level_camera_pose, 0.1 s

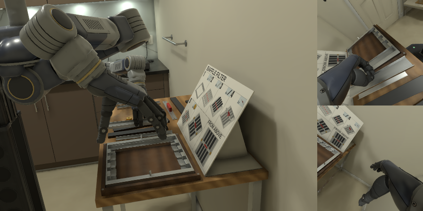R -73 233 491, 0 100 0, 99 0 17, 96, tips 15 -12 123, 21 106 124, 4 106 125, -13 107 122, -28 104 102. L -113 425 994, -3 99 14, -16 -15 98, 0, tips 14 -42 124, 23 -54 125, 6 -54 124, -10 -43 56, -22 -41 51. Base. Camera 1370, -2 34 94, 100 7 0
R482558373500600500599500517096t500500500i500500500m500500500r500500500l500500500 L472606499497599514484485598000t500500500i500500500m500500500r500500500l500500500 B500500500

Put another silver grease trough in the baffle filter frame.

L476606482498598517484483597000t502486494i499507497m500506497r500501500
